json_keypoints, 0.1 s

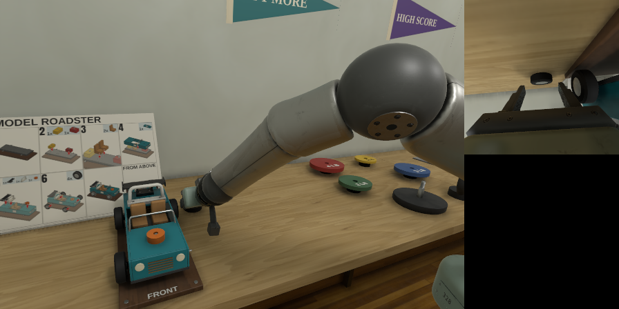R 671 -264 883, 41 -70 -59, 87 50 1, 68. Base. Camera 504 402 1250, 10 -95 -31, -99 -11 3
{"arm": {"points": [621.4, -180.1, 953.3, 632.7, -285.9, 882.6, 708.7, -241.9, 883.4]}, "base": [0.0, 0.0, 0.000]}

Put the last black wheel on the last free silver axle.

{"arm": {"points": [626.8, -190.5, 944.0, 638.8, -296.8, 874.0, 714.4, -252.2, 874.4]}}
